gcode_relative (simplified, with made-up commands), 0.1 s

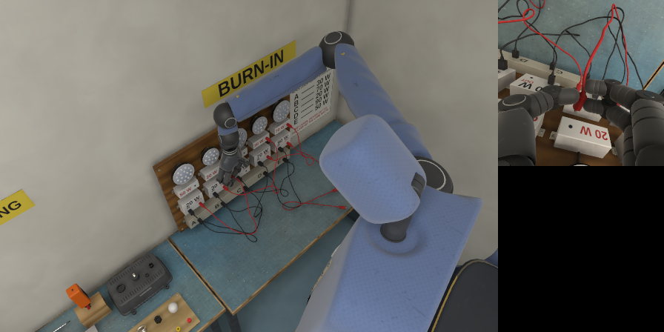R 752 -289 281, 11 -3 -99, -7 100 -4, 5, tips 0 -14 157, 15 13 159, -15 14 160. Base. Camera 8 395 1424, 47 -50 -73, -78 -61 -8

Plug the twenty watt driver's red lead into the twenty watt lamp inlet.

G91 G1 X5.0 Y-0.4 Z-0.2 A0.0 B0.0 C0.0 S0.0
M100 (thumb) 0.0 -0.6 1.3
M100 (index) 0.0 0.7 1.2
